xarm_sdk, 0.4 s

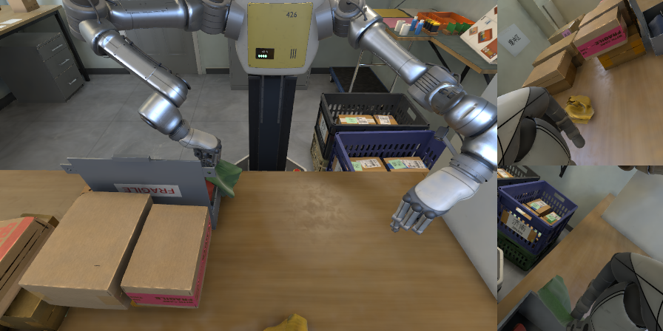R 521 -216 131, 0 0 -100, -5 100 0, 0, tips 17 43 134, 19 59 135, 7 48 67, -11 47 60. L 776 249 209, 4 -7 -100, -52 85 -8, 15, tips 15 -28 134, 16 -73 135, 7 -47 80, -11 -43 71. Base. Camera 1099 -71 682, -72 -3 -69, -3 100 -1
right.set_servo_cartesian([521.4, -215.7, 130.6, 179.8, -0.1, -177.1])
right.set_gripper_position(0)
right.move_thumb(17.3, 42.7, 133.8)
right.move_index(19.0, 58.6, 134.7)
right.move_middle(7.2, 48.4, 67.5)
right.move_ring(-10.9, 46.5, 60.4)
left.set_servo_cartesian([775.7, 249.2, 208.9, -175.3, -0.1, -148.8])
left.set_gripper_position(126)
left.move_thumb(14.9, -28.2, 134.1)
left.move_index(16.3, -73.1, 135.2)
left.move_middle(7.1, -46.6, 80.5)
left.move_ring(-10.7, -43.4, 71.2)
base.move(0.0, 0.0, 0.0)

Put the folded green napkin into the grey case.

right.set_servo_cartesian([521.8, -226.0, 124.9, 179.9, -0.2, -177.9])
right.move_thumb(18.2, 58.5, 127.8)
right.move_index(20.7, 44.4, 128.6)
right.move_middle(7.1, 48.4, 67.4)
right.move_ring(-11.6, 46.9, 60.0)
left.set_servo_cartesian([775.7, 249.6, 208.5, -175.3, -0.1, -148.8])
left.set_gripper_position(130)
left.move_thumb(15.3, -28.8, 134.1)
left.move_index(16.1, -73.5, 135.7)
left.move_middle(7.1, -46.6, 80.6)
left.move_ring(-10.7, -43.3, 70.4)
base.move(0.0, 0.1, 0.0)
